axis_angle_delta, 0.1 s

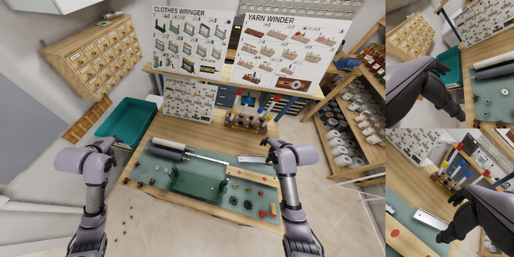R 519 -383 225, -2 1 -100, 99 -11 -2, 82, tips 15 -2 125, 25 95 126, 5 95 125, -11 40 66, -27 38 59. L 487 357 291, 4 3 -100, -99 -14 -4, 96, tips 15 12 123, 26 -105 124, 5 -106 125, -16 -106 122, -40 -102 103. Base. Head 0 55. Camera 232 0 852, 57 0 -82, 0 -100 0

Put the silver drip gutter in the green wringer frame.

right position: 2.2 -1.9 -4.6; rotation: 0.41 0.73 0.55 2.3; gripper: 6.4; thumb: 0.0 1.0 0.0; index: -0.1 -1.0 0.0; middle: 0.0 -1.0 0.0; ring: 0.0 0.0 0.0; little: 0.0 0.0 0.0
left position: 0.0 0.0 0.0; thumb: 0.0 0.0 0.0; index: 0.0 0.0 0.0; middle: 0.0 0.0 0.0
base: 0.0 0.0 0.0
